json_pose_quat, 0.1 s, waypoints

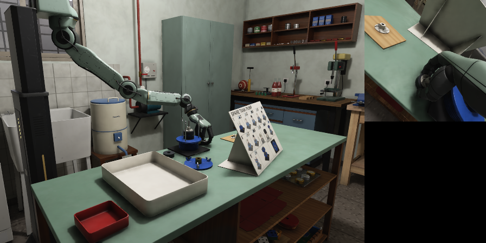R 667 -451 24, -1 0 -100, 17 -99 0, 50, tips 20 21 149, 31 88 150, 8 92 150, -13 51 68. Base. Camera -359 -1410 457, 65 73 -22, 75 -67 0
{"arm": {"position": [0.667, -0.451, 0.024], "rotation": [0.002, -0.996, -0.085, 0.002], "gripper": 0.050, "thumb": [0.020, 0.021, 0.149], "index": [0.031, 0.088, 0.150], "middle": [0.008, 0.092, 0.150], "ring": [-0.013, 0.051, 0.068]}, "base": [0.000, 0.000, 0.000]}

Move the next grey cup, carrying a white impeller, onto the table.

{"arm": {"position": [0.667, -0.451, 0.022], "rotation": [0.001, -0.996, -0.085, 0.001], "gripper": 0.035, "thumb": [0.020, 0.027, 0.148], "index": [0.030, 0.086, 0.150], "middle": [0.008, 0.088, 0.150]}, "base": [0.000, 0.000, -0.001]}
